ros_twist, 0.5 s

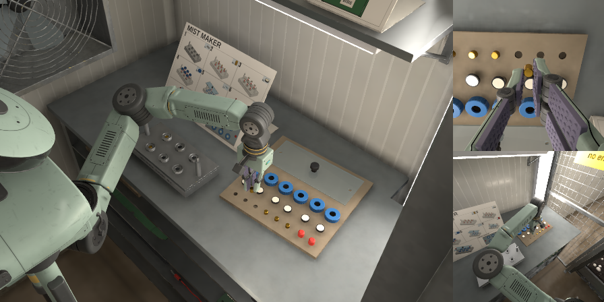R 672 -179 94, 1 0 -100, -12 99 0, 11. Camera 33 -721 1074, 49 50 -71, 71 -70 0

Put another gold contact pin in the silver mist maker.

twist: {linear: {x: -0.011, y: 0.194, z: 0.093}, angular: {x: 0.00, y: 0.00, z: 0.00}}
gripper: {position: 0.007}
